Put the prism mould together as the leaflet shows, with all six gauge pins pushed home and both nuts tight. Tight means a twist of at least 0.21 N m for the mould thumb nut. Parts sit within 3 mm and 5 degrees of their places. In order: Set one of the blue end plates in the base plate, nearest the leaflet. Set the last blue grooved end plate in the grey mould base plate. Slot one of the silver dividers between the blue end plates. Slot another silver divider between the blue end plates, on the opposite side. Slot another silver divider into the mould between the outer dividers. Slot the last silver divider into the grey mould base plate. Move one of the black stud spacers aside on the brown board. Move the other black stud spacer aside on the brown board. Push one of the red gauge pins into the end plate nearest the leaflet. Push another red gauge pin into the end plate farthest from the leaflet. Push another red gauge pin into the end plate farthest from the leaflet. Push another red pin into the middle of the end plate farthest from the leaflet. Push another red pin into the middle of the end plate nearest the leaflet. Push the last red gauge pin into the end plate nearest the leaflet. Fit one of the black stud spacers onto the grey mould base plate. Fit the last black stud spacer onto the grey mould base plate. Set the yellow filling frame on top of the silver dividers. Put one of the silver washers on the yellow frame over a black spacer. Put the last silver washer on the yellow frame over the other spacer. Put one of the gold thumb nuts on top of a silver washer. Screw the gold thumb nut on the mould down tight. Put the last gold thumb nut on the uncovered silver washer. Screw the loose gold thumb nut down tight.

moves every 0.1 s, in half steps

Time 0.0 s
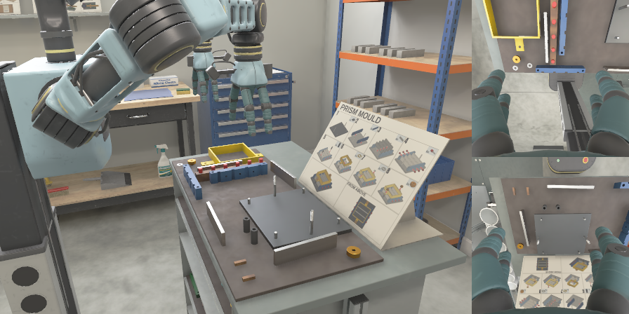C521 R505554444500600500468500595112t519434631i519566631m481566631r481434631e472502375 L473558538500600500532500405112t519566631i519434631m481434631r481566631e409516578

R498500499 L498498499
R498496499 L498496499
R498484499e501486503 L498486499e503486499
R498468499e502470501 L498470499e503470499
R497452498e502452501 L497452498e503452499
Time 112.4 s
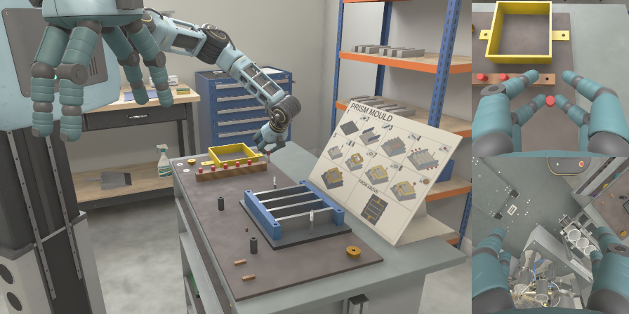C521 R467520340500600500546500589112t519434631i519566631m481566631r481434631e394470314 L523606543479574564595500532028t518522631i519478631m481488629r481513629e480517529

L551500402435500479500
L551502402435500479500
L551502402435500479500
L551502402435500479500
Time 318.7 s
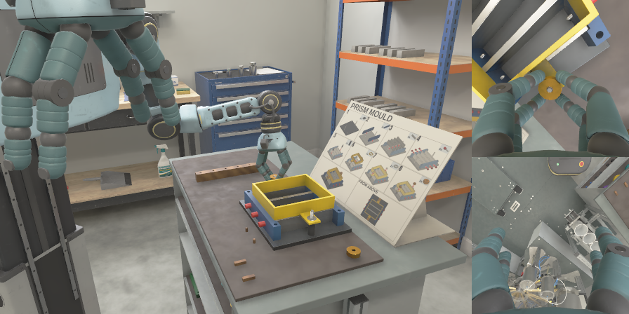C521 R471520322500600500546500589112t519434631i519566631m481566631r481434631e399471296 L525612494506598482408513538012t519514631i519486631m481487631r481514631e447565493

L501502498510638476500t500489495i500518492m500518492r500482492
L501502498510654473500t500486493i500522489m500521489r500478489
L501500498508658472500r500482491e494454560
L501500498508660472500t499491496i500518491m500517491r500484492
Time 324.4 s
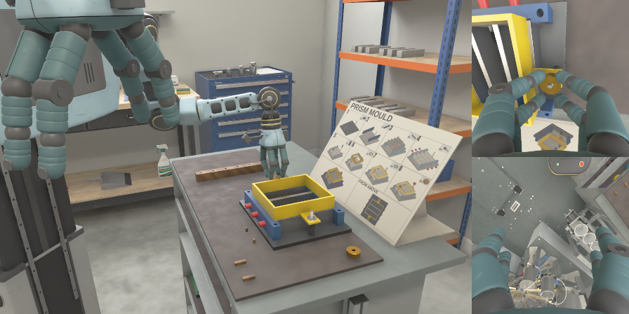C521 R471520322500600500546500589112t519434631i519566631m481566631r481434631e399471296 L525610495506598482462519591012t518514631i519486631m481486631r481514631e446561498

L502520497492344528500e500520469
L502518497493370524500
L500512496495416516500
hold
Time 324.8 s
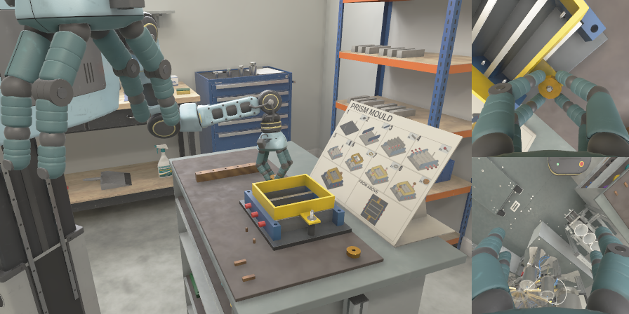C521 R471520322500600500546500589112t519434631i519566631m481566631r481434631e399471296 L525612494506598482409513540012t518514631i519486631m481485631r481514631e447565493

L502506497501486503500
hold
hold
hold
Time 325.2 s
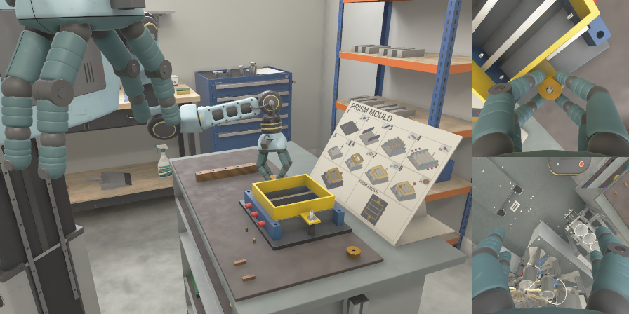C521 R471520322500600500546500589112t519434631i519566631m481566631r481434631e399471296 L525612494506598483407511534012t518514631i519485631m481485631r481514631e447565492

L501502498502546492500t500497500m500504500
L501502498505592484500t500494498i500508497m500508497r500491497
L501502498507628476500t500490495i500517493m500516493r500482492
L501502498509644475500t500486493i500523489m500521489r500476488
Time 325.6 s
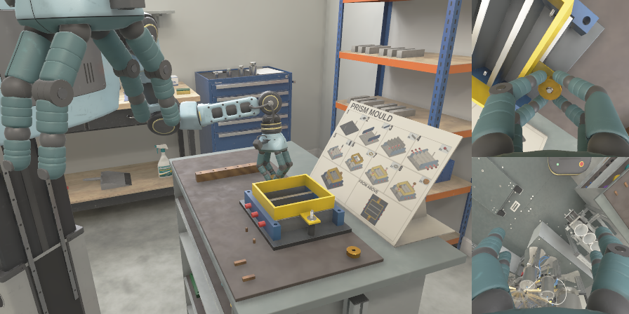C521 R471520322500600500546500589112t519434631i519566631m481566631r481434631e399471296 L525612494506598483426516566004t519510630i519489630m481490630r481509630e446562497

L501500498510648473500m500518491r500481490
L501498498510650473500e495456553
L499498497510650473500t499491496i500518491
L499498497510650473500t499492497i500517492m500515492r500484492
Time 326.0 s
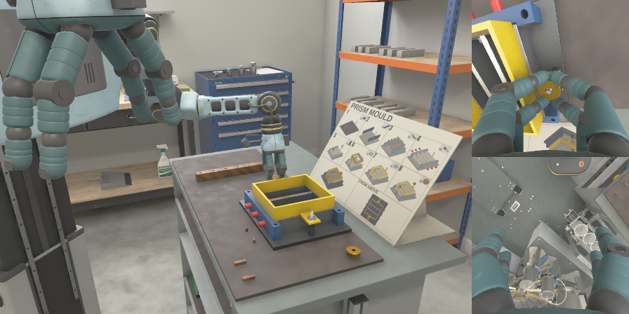C521 R471520322500600500546500589112t519434631i519566631m481566631r481434631e399471296 L525613495506598483489518598000t519506628i519491629m481492629r481507629e446556505

L499498497510650473500t499493498i500516493m500514493r500485493
L499498497508650472500t499494498i500515493r500486493
L499498497508650472500i500514494m500513493e501458536
L499500497508652472500t499496499i500512496m500511495r500488494
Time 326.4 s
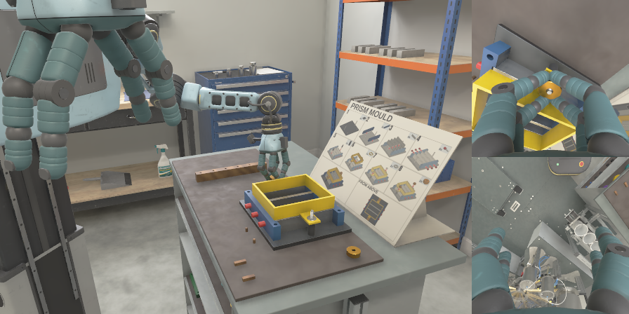C521 R471520322500600500546500589112t519434631i519566631m481566631r481434631e399471296 L525613494505598483573508568000t519506628i519492629m481492630r481507630e448548512

L499500497508652472500t499497499i500509497m500509496r500490495
L501500498507652474500t499498500i500507498m500508497r500492496
L501500498507650474500t499498500i500505499m500506497r500493497
L501500498507650474500t499499500i500503500m500503498r500495497e500468519
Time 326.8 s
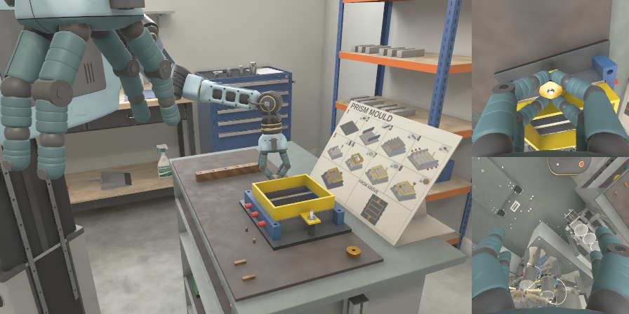C521 R471520322500600500546500589112t519434631i519566631m481566631r481434631e399471296 L525612494505599484599493492000t519507629i519492629m481493630r481508631e450542517

L501500498505650473500t499500500i500502500m500502498r500496498
L501502498507646474500t499500500i500501500m500501499r500497498
L501502498504620479500t499500501i500500501m500499500r500498499
L501500498503592483500t499500500i500499501r500499499
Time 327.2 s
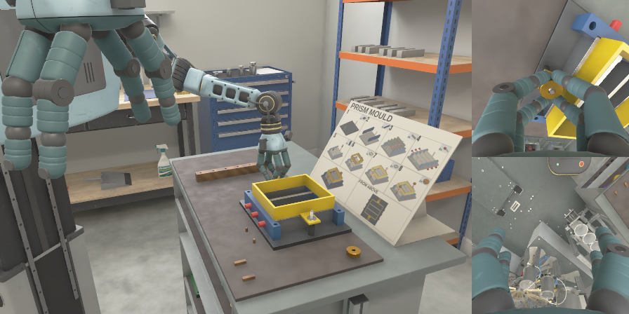C521 R471520322500600500546500589112t519434631i519566631m481566631r481434631e399471296 L525613495506598483563483424001t519509630i519492629m481493630r481510631e451537519

L502500497503568488500t499500500m500498501
L502502497504556490500i500499501r500499499
L502502497504552490500t499500500
L502502497504552490500
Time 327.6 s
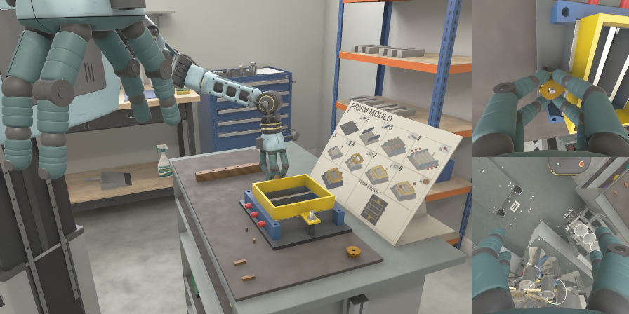C521 R471520322500600500546500589112t519434631i519566631m481566631r481434631e399471296 L525612495506598483532482407002t519509631i519491630m481493630r481510631e452535520

L502502497504552490500m500497501
L502502497502552492500t499500500i500499500r500499500
L502502497502550492500
L502502497501550491500
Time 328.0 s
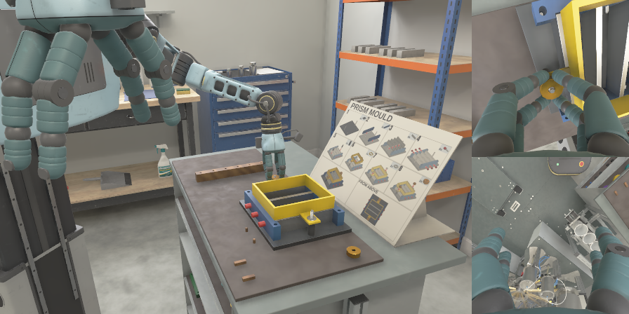C521 R471520322500600500546500589112t519434631i519566631m481566631r481434631e399471296 L525612495505598483504483402003t519510631i519490630m481493629r481511631e453533521

L500502496502550489500
L500502496504552490500
L500502496504552490500
L500502496504552490500
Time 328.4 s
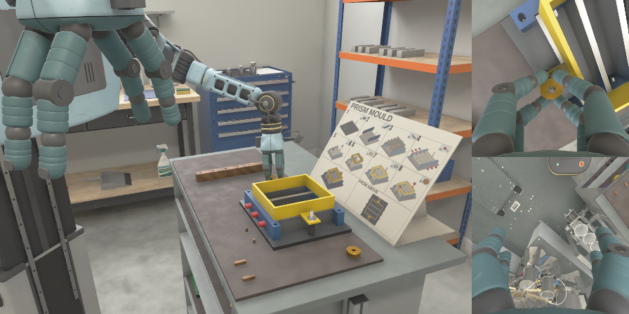C521 R471520322500600500546500589112t519434631i519566631m481566631r481434631e399471296 L525612495506598483475485404004t519510631i519490631m481493629r481511631e454531521

L500502496502552489500
L500502496502550489500
L500502496504550490500
L500502496502550492500
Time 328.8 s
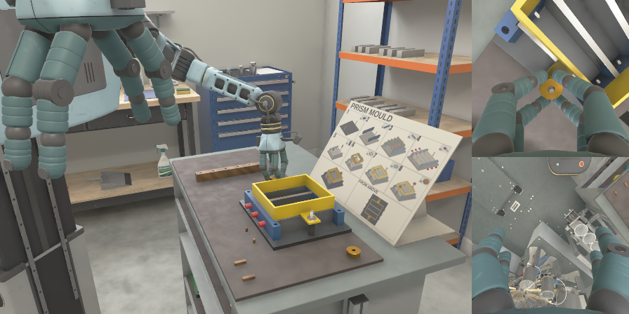C521 R471520322500600500546500589112t519434631i519566631m481566631r481434631e399471296 L525612495506598483452488413004t519510631i519489631m481493629r481511631e454530522

L500502496502552492500
L500502496504552490500
L500502496504552490500
L500502496504552490500
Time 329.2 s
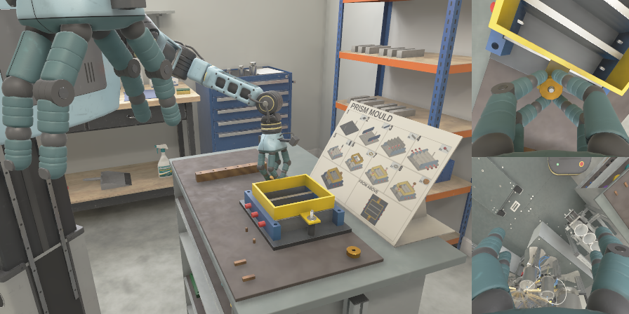C521 R471520322500600500546500589112t519434631i519566631m481566631r481434631e399471296 L525612495506598483427493432004t520509631i519489631m481494629r481511631e455528522

L500502496501552491500
L499502497501552491500
L502502497501552491500
L502502497504550490500
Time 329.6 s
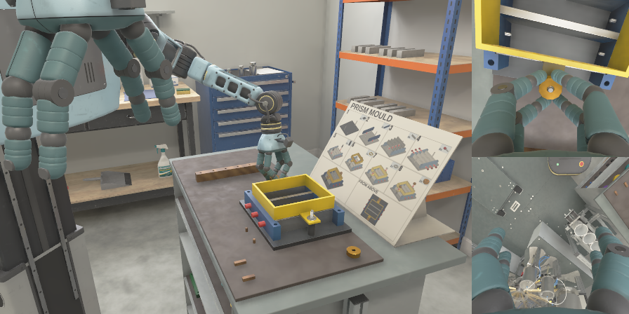C521 R471520322500600500546500589112t519434631i519566631m481566631r481434631e399471296 L525612495506598482411497455005t520508631i519488631m481494629r481511631e456527522

L502502497502542492500
L500502496501532494500
L500500496502524497500
L500500496502520497500
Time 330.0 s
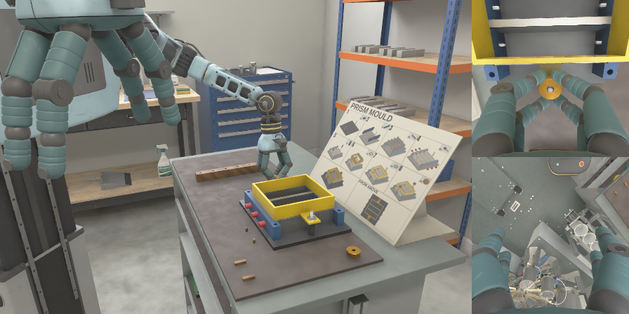C521 R471520322500600500546500589112t519434631i519566631m481566631r481434631e399471296 L525612495506598482404501473005t520508630i519487631m481495629r481511631e456527522

L502500497502520497500
L502500497500518496500
hold
L500500496501508498500
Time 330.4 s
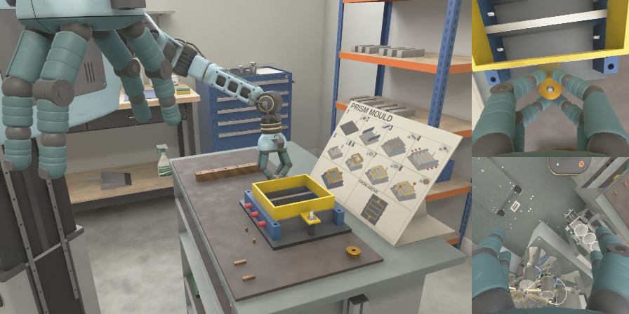C521 R471520322500600500546500589112t519434631i519566631m481566631r481434631e399471296 L525613495506598483402503481005t521508630i519487631m481495629r481511631e456527523

hold
hold
hold
hold
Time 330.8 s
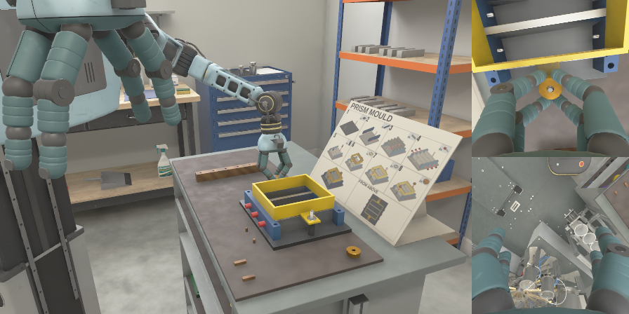C521 R471520322500600500546500589112t519434631i519566631m481566631r481434631e399471296 L525613495506598483402503482005t521508630i519487631m481495629r481511631e456526523

hold
hold
L500498496
hold
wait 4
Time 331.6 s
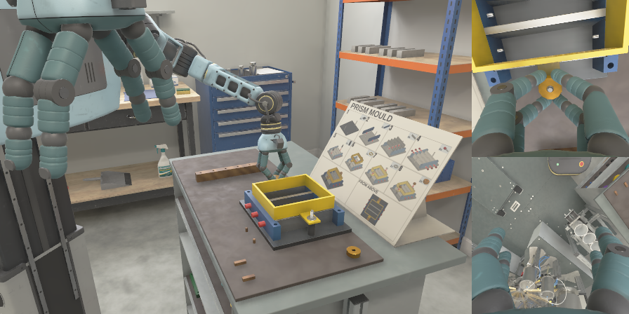C521 R471520322500600500546500589112t519434631i519566631m481566631r481434631e399471296 L525612495506598483402503482005t521508630i519487631m481495629r481511631e456526523

hold
hold
hold
hold
hold
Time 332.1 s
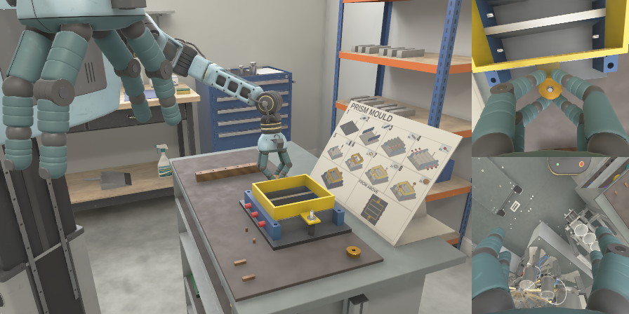C521 R471520322500600500546500589112t519434631i519566631m481566631r481434631e399471296 L525612495506598483402503482005t521508630i519487631m481494629r481511631e456526523

L500494496499492502500t499501501r500498500
L500490496497474505500t499502501i500502500m500494502r500499500e477516500
L500484496495436511500t499504501i500500499m500493502r500501500e466536493
L500480496494396517500t498506500i500499499m500493501r500503499e463544491
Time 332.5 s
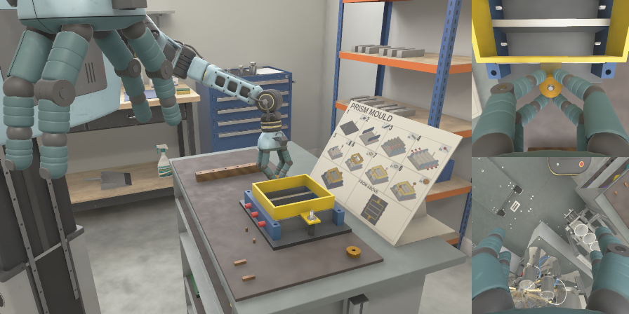C521 R471520322500600500546500589112t519434631i519566631m481566631r481434631e399471296 L525611495506598482407499464008t520511632i519487631m481489631r481511632e455528522

L499484494493368524500i500499500m500495501r500504500e469540490
L500494496493354526500m500497500e476536490
L503500495492350528500r500501500
L502504497490350527500
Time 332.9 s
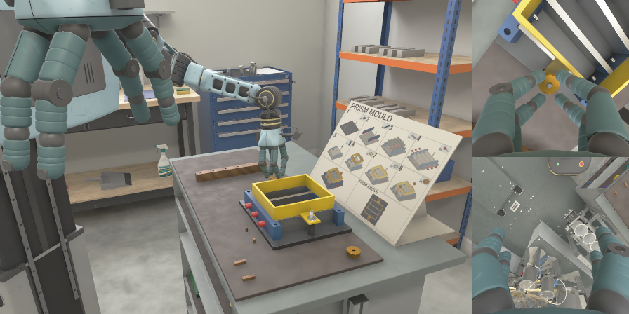C521 R471520322500600500546500589112t519434631i519566631m481566631r481434631e399471296 L524609494506598483461486409012t519514631i519486631m481486631r481514631e452534521

L502504497490350527500
L500502496491350525500
L500502496492348528500
L500500496492348528500
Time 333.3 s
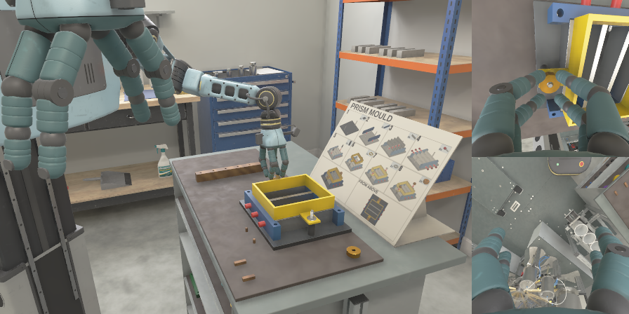C521 R471520322500600500546500589112t519434631i519566631m481566631r481434631e399471296 L524609495506598482543482411012t519514631i519486631m481485631r481514631e449539519

L502502497492348528500
L502504497492348528500
L502508497492348528500
L500512496490350527500
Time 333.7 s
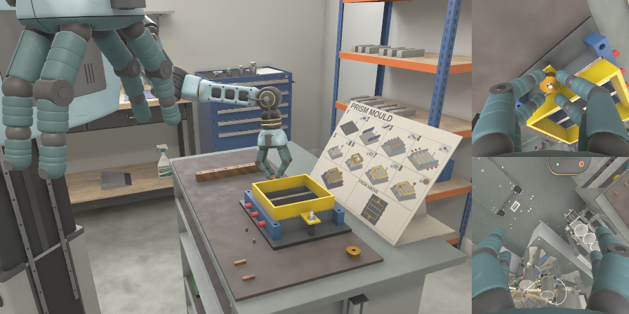C521 R471520322500600500546500589112t519434631i519566631m481566631r481434631e399471296 L525610495506598482596490474012t519514631i519486631m481485631r481514631e448544516

L500516496493350526500m500501500
L500518496491356525500
L500516496496394518500
hold
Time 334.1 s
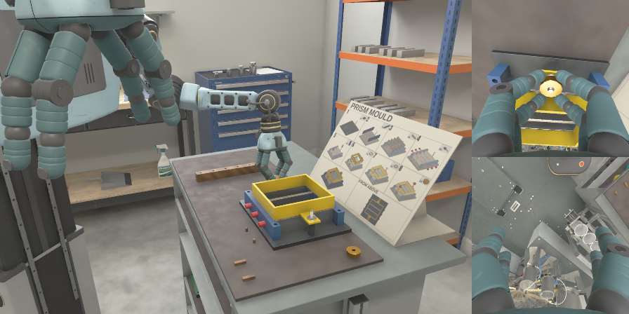C521 R471520322500600500546500589112t519434631i519566631m481566631r481434631e399471296 L524612495506598482592501540012t519514631i519486631m481486631r481514631e447550511

L502506497500476504500
Lr500501500
hold
hold
hold
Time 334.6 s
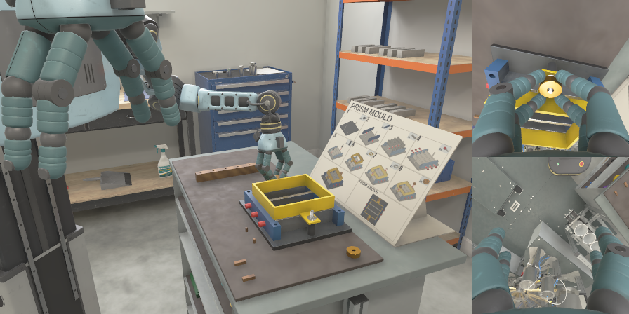C521 R471520322500600500546500589112t519434631i519566631m481566631r481434631e399471296 L525612494506598482587503549012t519514631i519486631m481486631r481514631e447551510

L500504496500506500500t500498499i500504498m500503499r500497499
L502504497501514498500t500493498i500511496m500510497r500490497
L502504497502526497500t500489495i500518491m500517492r500483492
L502504497504538493500t500491497i500515494m500515494r500485494
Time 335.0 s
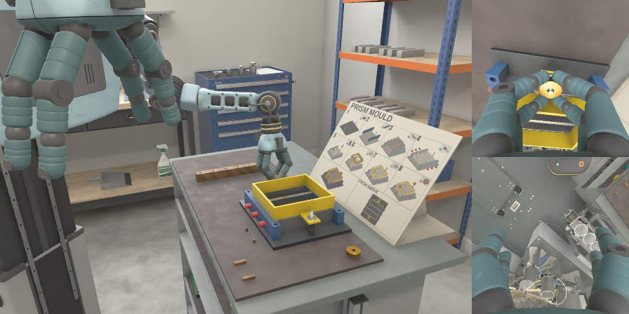C521 R471520322500600500546500589112t519434631i519566631m481566631r481434631e399471296 L525612494506598482590503544002t519510629i519491629m481490630r481510630e447550511

L501502498502546492500t500492497i500514494m500514493r500485493
L501502498504550490500t499492497i500515493m500515493r500484492
L501502498504552490500t499491496i500517491m500516492r500482491
L501502498504552490500i500517492
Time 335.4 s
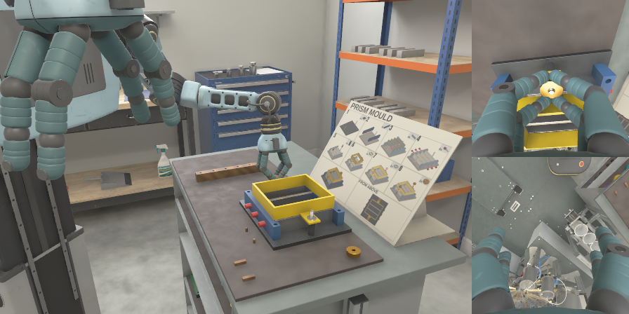C521 R471520322500600500546500589112t519434631i519566631m481566631r481434631e399471296 L524613494506598483599497517000t520506628i519491629m481495628r481510630e447548513

L503502499504552490500t499494497i500516492m500512494r500484492
L503502499501552491500t498496498i500515493m500509495r500485493
L503500499502544492500t498497499i500513495m500506497r500486495
L503502499501534494500t498499499i500512495m500503498r500488495
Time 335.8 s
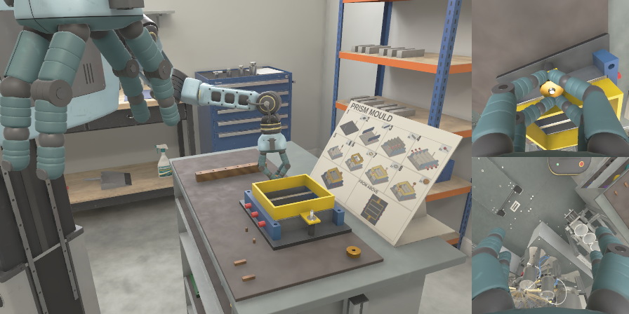C521 R471520322500600500546500589112t519434631i519566631m481566631r481434631e399471296 L524612494506598483599493492000t521504628i519490630m481500626r481512631e448546514

R502504497 L502502497501488503500
Lr500486494
L502502497
hold
